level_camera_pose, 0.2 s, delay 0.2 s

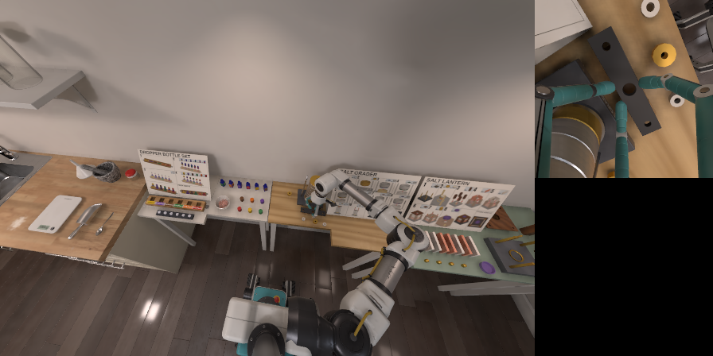R 268 992 450, 0 100 0, -92 0 -39, 29, tips 0 -19 198, 25 13 199, -15 5 198. Base. Camera 1877, 0 82 57, 100 0 0
R567748363500600500408500461029t500500500i500500500m500500500 B500500500

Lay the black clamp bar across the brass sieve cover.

R567746362500600500408500461014t500505499i484492496m511499497
